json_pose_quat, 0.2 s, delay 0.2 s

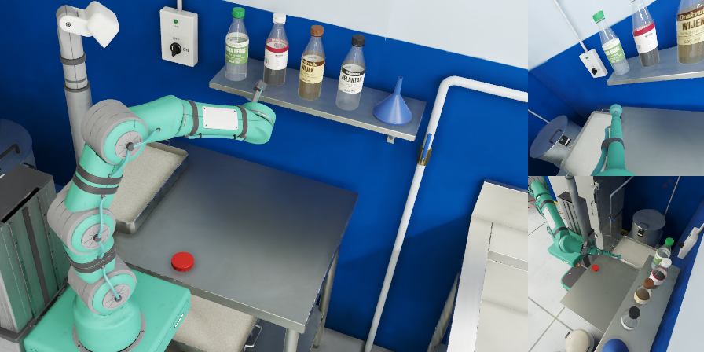R 98 599 386, -53 70 -47, 85 46 -27, 40. Camera 664 -753 1365, -24 73 -64, 93 36 6
{"arm": {"position": [0.098, 0.599, 0.386], "rotation": [0.491, -0.498, -0.698, -0.154], "gripper": 0.040}}

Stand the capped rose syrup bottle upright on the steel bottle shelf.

{"arm": {"position": [0.061, 0.592, 0.291], "rotation": [0.522, -0.423, -0.737, -0.073]}}
